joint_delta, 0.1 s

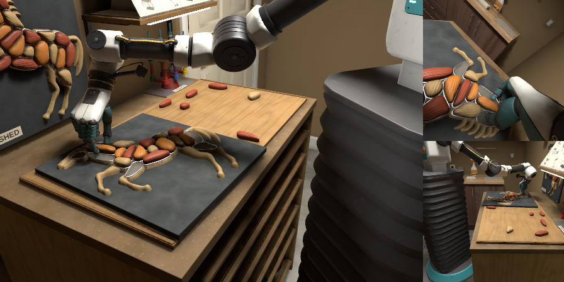R joints 40 32 51 59 -83 -72, 536 -428 53, 0 0 -100, 61 79 0, 16, tips 15 25 124, 15 69 125, 7 43 70, -10 41 62, -22 40 55. Torso joints 443. Base. Camera 529 381 471, -29 -83 -47, -94 34 -1

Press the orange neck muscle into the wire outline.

R495507531505485522501t500500500i500499500m500500502r500501501l500500502 B500500500
